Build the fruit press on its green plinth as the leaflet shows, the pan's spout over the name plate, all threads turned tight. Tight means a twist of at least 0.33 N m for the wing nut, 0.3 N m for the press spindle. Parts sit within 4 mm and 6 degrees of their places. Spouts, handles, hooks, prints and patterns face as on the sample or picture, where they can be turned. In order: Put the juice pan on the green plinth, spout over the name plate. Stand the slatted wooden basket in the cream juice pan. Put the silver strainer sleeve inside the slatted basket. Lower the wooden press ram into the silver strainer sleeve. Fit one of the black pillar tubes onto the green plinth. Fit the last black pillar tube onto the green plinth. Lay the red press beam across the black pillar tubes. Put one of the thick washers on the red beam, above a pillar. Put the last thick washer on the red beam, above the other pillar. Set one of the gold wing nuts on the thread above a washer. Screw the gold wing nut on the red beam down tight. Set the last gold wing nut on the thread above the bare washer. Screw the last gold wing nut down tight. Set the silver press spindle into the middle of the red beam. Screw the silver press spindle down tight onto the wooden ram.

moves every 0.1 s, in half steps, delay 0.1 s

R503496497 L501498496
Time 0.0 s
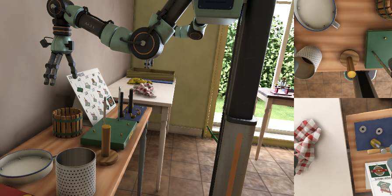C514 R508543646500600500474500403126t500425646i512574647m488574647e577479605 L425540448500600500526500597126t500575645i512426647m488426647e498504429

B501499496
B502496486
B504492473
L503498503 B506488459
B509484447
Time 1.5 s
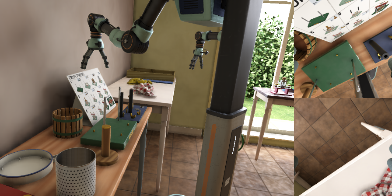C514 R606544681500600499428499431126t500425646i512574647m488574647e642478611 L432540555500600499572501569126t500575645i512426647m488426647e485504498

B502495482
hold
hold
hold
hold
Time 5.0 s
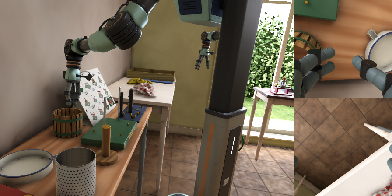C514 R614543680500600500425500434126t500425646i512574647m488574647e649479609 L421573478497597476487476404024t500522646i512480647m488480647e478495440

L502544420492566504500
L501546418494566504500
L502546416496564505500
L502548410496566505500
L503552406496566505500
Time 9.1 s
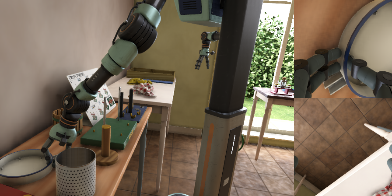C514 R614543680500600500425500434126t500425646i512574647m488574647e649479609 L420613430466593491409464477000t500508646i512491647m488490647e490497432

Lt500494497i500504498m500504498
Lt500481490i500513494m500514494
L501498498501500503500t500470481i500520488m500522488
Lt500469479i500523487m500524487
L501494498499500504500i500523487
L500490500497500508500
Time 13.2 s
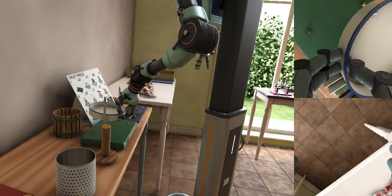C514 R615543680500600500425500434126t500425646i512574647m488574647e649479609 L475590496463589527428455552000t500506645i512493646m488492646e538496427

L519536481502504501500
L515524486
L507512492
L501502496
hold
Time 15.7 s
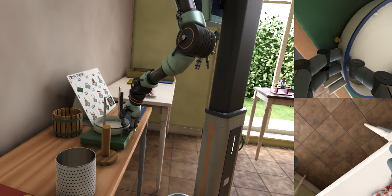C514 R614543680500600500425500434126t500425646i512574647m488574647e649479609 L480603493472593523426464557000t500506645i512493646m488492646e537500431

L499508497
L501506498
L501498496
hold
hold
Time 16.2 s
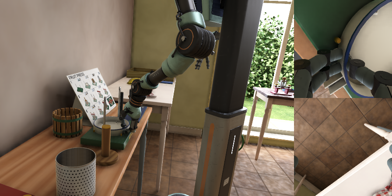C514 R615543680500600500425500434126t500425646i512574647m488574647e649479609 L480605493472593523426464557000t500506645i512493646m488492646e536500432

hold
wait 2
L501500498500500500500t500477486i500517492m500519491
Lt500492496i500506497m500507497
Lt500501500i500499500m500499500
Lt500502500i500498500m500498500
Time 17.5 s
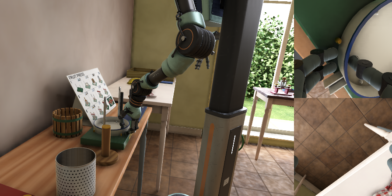C514 R614543680500600500425500434126t500425646i512574647m488574647e649479609 L480605493473593523426464557022t500520645i512481646m488480646e536500432

Lt500528500i500470500m500469500
L501502496t500525500i500461498m500467499
Lt500529499i500450495m500470499
Lt500520500i500450493m500481499
Lt500513500i500449490m500490500
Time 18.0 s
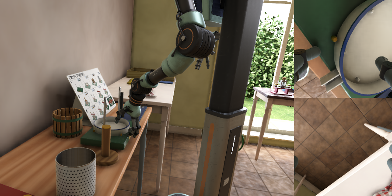C514 R615543681500600500425500434126t500425646i512574647m488574647e649479609 L479603494472593523427463558096t500561646i512458647m488436647e536500432

Lt500506499i500452487
Lt500504499i500453485
Lt500502499i500469487
Lt500501500i500506503
Li500516509
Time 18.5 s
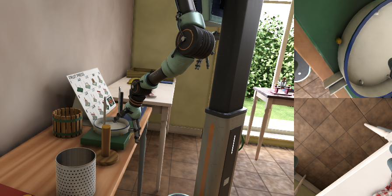C514 R614543680500600500425500434126t500425646i512574647m488574647e649479609 L480605493473594522426465558126t500576645i512408638m488425647e536501433

Li500516508
hold
L498496499i500505502
L499482497
L499464496
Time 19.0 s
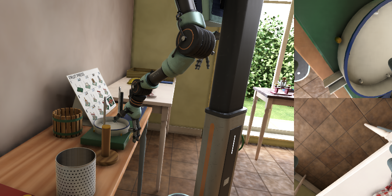C514 R615543681500600500425500434126t500425646i512574647m488574647e649479609 L480604493472593523426464557126t500575645i512425646m488426647e536500432

L496452492501492498500
L491448489499484497500
L484456484498472499500
L475470481499462497500
L465482484499450497500
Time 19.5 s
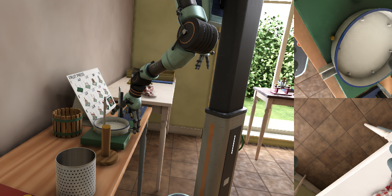C514 R615543680500600500425500434126t500425646i512574647m488574647e649479609 L478593491471594519420466548126t500575645i512426647m488426647e536496426

L457488489498440495500
L455490495498432495500
L456490498499430496500
L460492501499430496500
L461492503500430494500
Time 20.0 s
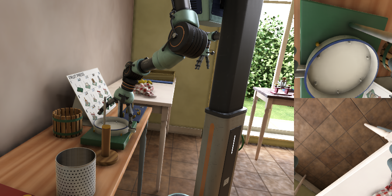C514 R614543680500600500425500434126t500425646i512574647m488574647e649479609 L468589488470595501405470498126t500575645i512426647m488426647e528500430

L461492503502430494500
L461492503501430496500
L462492506501432496500
L464492507504432495500
L465492505506430496500
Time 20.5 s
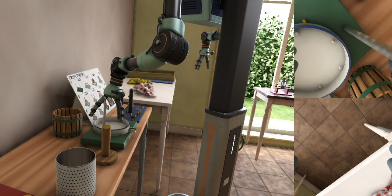C514 R614543680500600500425500434126t500425646i512574647m488574647e649479609 L457587489479597484424474440126t500575645i512426647m488426647e516507438

L466492505505430498500
L466492505503430497500
L466492505505430498500
L466492505504430499500
L468492506504430499500
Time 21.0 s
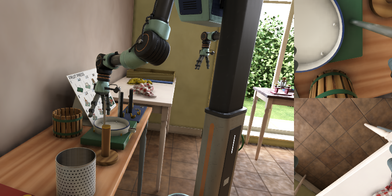C514 R614543680500600500425500434126t500425646i512574647m488574647e649479609 L448586491494598480476479405126t500575645i512426647m488426647e501508444

L468492506506430500500
L466492505506430500500
L468494506506432502500
L468494508505432504500
L468496508505430504500
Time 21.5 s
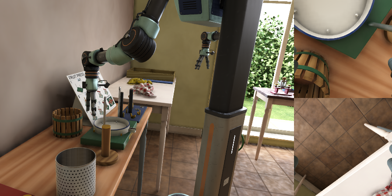C514 R614543680500600500425500434126t500425646i512574647m488574647e649479609 L440584494506599485539484409126t500575645i512426647m488426647e490506447

L468496508505430504500
L468498508505430504500
L468498508504430506500
L468498508502430505500
L468498508502430505500
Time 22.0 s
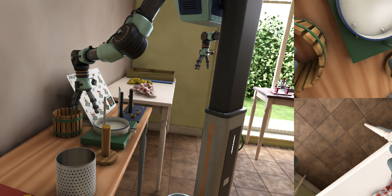C514 R614543680500600500425500434126t500425646i512574647m488574647e649479609 L431583497509599494587489451126t500575645i512426647m488426647e483503449

L467498510502430505500
L467498510500432506500
L464496511500432506500
L464498511500432506500
L461498514498430506500
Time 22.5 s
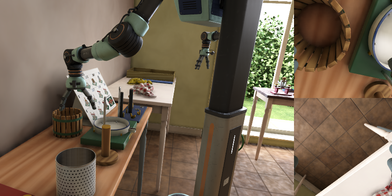C514 R614543680500600500425500434126t500425646i512574647m488574647e649479609 L421583500506600500599494514126t500575645i512426647m488426647e479502453

L461498514498430506500
L461496514498438506500
L464498513496446505500
L471498511497458503500
L478498507499470502500
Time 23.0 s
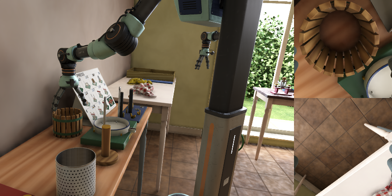C514 R614543680500600500425500434126t500425646i512574647m488574647e649479609 L411583504501600500574499567126t500575645i512426647m488426647e474502462

L488498504499484502500
hold
L501498496500500500500
hold
hold
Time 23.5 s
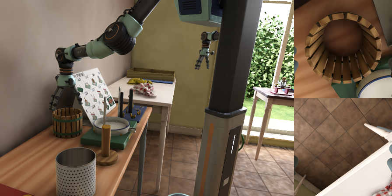C514 R614543680500600500425500434126t500425646i512574647m488574647e649479609 L408583505500600500564500577126t500575645i512426647m488426647e472502465

hold
Lt500504498i500495498m500496498
Lt500513491i500486492m500486492
Lt500522485i500477486m500477486
Lt500522483i500476484m500476484
Lt500516487
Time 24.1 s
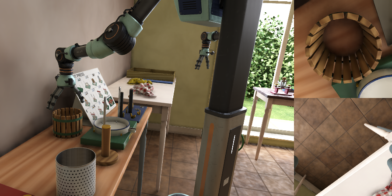C514 R614543680500600500425500434126t500425646i512574647m488574647e649479609 L408583505500600500564500577126t500591636i512411638m488410638e472502465

Li500491493
Lm500497497
hold
L501500498t500496503i500504502m500504502
L503514497t500488510i500513508m500513508
L505530498t500488510m500513508
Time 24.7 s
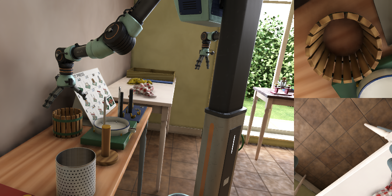C514 R614543680500600500425500434126t500425646i512574647m488574647e649479609 L408583505500600500564500577126t500602626i512399630m488399630e472502465

L505538498501500503500t500488510i500512508m500512508
L504542499t500499501i500499499m500499499
L501536498t500490505i500507503m500507503
L500526500t500496503i500505503m500504503
L501514498t500490505i500509505m500509505
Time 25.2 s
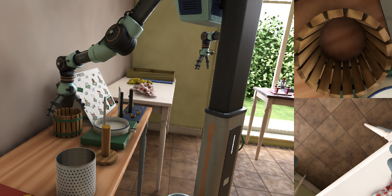C514 R614543680500600500425500434126t500425646i512574647m488574647e649479609 L408593505500600500564500577126t500589637i512411637m488411637e473503470

Lt500481508i500517507m500516507
Lt500501500i500501501m500501501
Lt500497502i500502502m500503502
Lt500505499i500496500m500497500
Lt500505497i500496498m500496498
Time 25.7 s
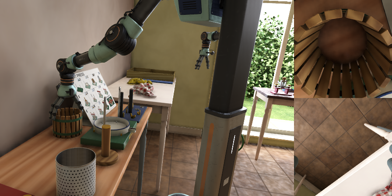C514 R614543680500600500425500434126t500425646i512574647m488574647e649479609 L408595505499600500564500577126t500579643i512420643m488421643e473503471

Lt500497502i500503502m500502502
L501498496t500493503i500505503m500504502
Lt500494504i500504503m500504503
Lt500501500i500505503m500505503
L501498496t500495502i500505502m500505502
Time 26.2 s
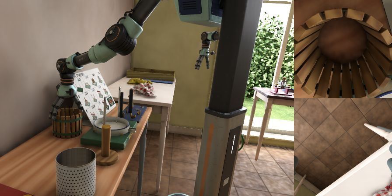C514 R614543680500600500425500434126t500425646i512574647m488574647e649479609 L408595505499600500564500577126t500578644i512421644m488421644e473503471

Lt500479506i500516505m500516505
Lt500463508i500526506m500525506
Lt500461508i500528507m500528507
Lt500459507i500532508m500532508
Lt500459507i500532508
Li500533508
